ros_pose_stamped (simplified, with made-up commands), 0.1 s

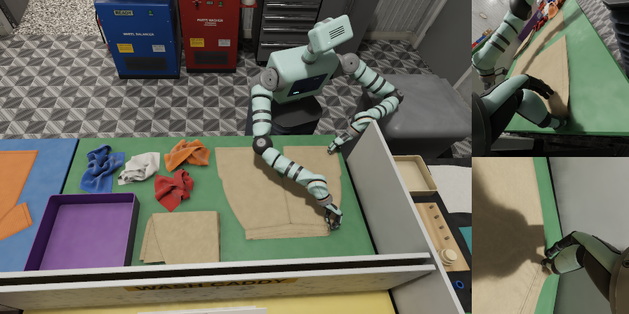R 758 -185 815, 51 -30 -81, 57 82 4, 0, tips 15 37 103, 18 48 106, 2 41 103. L 411 59 815, 1 -5 -100, -21 98 -5, 51, tips 12 -8 105, 18 -71 106, 3 -71 106. Base. Camera 1019 -783 1953, -52 25 -81, 37 93 5
right_pose: {position: {x: 0.7579, y: -0.1847, z: 0.8150}, orientation: {x: 0.288, y: 0.906, z: -0.072, w: 0.302}}
right_gripper: {position: 0.0000}
right_thumb: {thumb_x: 0.0147, thumb_y: 0.0370, thumb_z: 0.1029}
right_index: {index_x: 0.0178, index_y: 0.0479, index_z: 0.1062}
right_middle: {middle_x: 0.0018, middle_y: 0.0412, middle_z: 0.1028}
left_pose: {position: {x: 0.4113, y: 0.0586, z: 0.8151}, orientation: {x: -0.104, y: 0.994, z: -0.027, w: 0.002}}
left_gripper: {position: 0.0506}
left_thumb: {thumb_x: 0.0124, thumb_y: -0.0077, thumb_z: 0.1049}
left_index: {index_x: 0.0179, index_y: -0.0709, index_z: 0.1056}
left_middle: {middle_x: 0.0029, middle_y: -0.0710, middle_z: 0.1058}
base: {forward: 0.0000, left: 0.0000, turn_left: 0.000}

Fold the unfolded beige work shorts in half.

right_pose: {position: {x: 0.7583, y: -0.1850, z: 0.8138}, orientation: {x: 0.288, y: 0.906, z: -0.073, w: 0.302}}
right_thumb: {thumb_x: 0.0178, thumb_y: 0.0667, thumb_z: 0.0841}
right_index: {index_x: 0.0157, index_y: 0.0210, index_z: 0.0921}
right_middle: {middle_x: 0.0039, middle_y: 0.0353, middle_z: 0.0993}
left_pose: {position: {x: 0.4113, y: 0.0582, z: 0.8102}, orientation: {x: -0.104, y: 0.994, z: -0.027, w: 0.002}}
left_gripper: {position: 0.0518}
left_thumb: {thumb_x: 0.0125, thumb_y: -0.0070, thumb_z: 0.1048}
left_index: {index_x: 0.0180, index_y: -0.0714, index_z: 0.1056}
left_middle: {middle_x: 0.0030, middle_y: -0.0715, middle_z: 0.1058}
base: {forward: 0.0000, left: -0.0001, turn_left: 0.000}
